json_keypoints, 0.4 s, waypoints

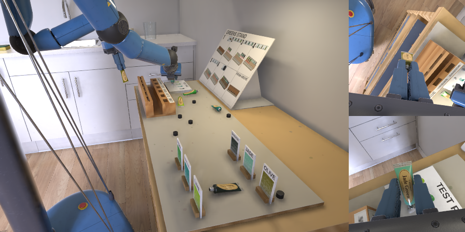R 636 107 58, 50 65 -57, 79 -61 0, 25. L 386 150 141, 17 -4 -99, 99 0 17, 8. Base. Camera -3 -861 387, 50 75 -43, 83 -56 -3
{"right": {"points": [575.9, 29.2, 126.6, 617.9, 121.0, 58.0, 653.5, 93.6, 57.7]}, "left": {"points": [366.2, 154.0, 259.1, 400.0, 149.5, 143.2, 372.5, 149.5, 138.5]}, "base": [0.0, 0.0, 0.000]}

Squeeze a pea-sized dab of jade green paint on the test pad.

{"right": {"points": [573.3, 21.8, 138.4, 615.1, 111.2, 67.0, 649.2, 85.8, 67.8]}, "left": {"points": [366.0, 153.8, 259.3, 395.9, 149.4, 142.7, 376.2, 149.4, 139.4]}, "base": [-0.1, -0.1, 0.000]}
